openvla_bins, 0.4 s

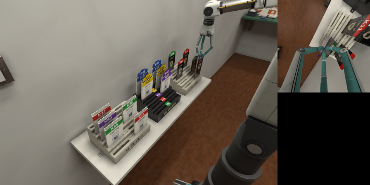R 420 -247 1125, 2 80 60, -76 -37 53, 0, tips 0 -7 199, 4 3 199, -4 3 199. Base. Camera 698, 0 -80 -60

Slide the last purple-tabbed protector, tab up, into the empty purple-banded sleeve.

103 102 77 128 128 128 16 128 128 128 128 128 128 128 128 128 128 128 128
